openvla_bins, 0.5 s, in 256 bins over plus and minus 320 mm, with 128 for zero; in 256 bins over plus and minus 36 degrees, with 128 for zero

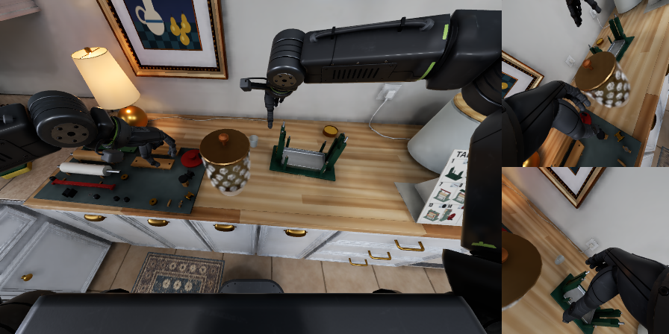R 55 -157 495, 0 61 79, 2 -79 61, 81, tips 13 -11 103, 18 89 104, 4 89 106, -11 90 102, -24 87 86. L -236 -25 454, 0 62 79, -57 64 -51, 33, tips 13 -16 105, 20 -62 105, 5 -63 105, -8 -34 55, -18 -33 50. Base. Head 0 52. Camera 660, 0 -61 -79

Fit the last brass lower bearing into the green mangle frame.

134 128 126 129 126 129 255 128 128 128 128 128 128 128 128 128 128 128 128 128 128 128 134 128 125 129 126 129 106 128 128 128 128 128 128 128 128 128 128 128 128 128 128 128 132 182 138 128 128
